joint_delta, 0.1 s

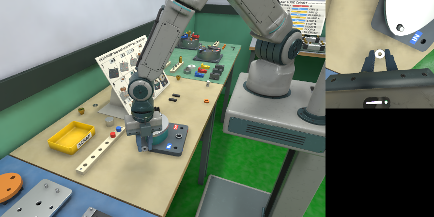R joints -57 47 -14 110 24 26 77, 396 343 56, 0 0 -100, -78 -62 0, 23. Torso joints 614. Base. Camera 113 831 550, 35 -78 -52, -91 -40 0

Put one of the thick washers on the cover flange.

R523434484550482517473492 B500500500
